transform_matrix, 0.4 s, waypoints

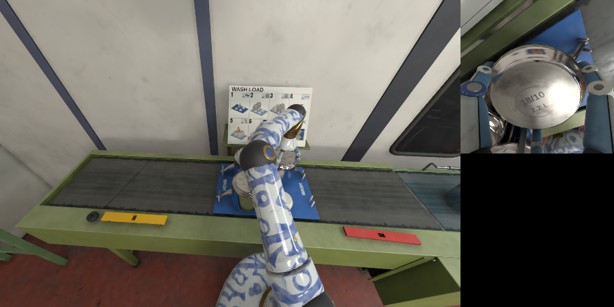R 619 -63 128, 0 0 -100, -87 -50 0, 140, tips 0 -78 148, 67 38 148, -69 39 146. Base. Camera 23 156 705, 73 4 -68, 6 -100 0
matrix: 0.497 -0.868 0.002 0.619 -0.868 -0.497 0.003 -0.063 -0.001 -0.003 -1.000 0.128; gripper: 0.140; thumb: 0.000 -0.078 0.148; index: 0.067 0.038 0.148; middle: -0.069 0.039 0.146
base: 0.000 0.000 0.000

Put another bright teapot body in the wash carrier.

matrix: 0.496 -0.868 0.001 0.619 -0.868 -0.496 0.003 -0.063 -0.002 -0.003 -1.000 0.126; gripper: 0.142; thumb: 0.000 -0.084 0.146; index: 0.072 0.040 0.146; middle: -0.074 0.041 0.145
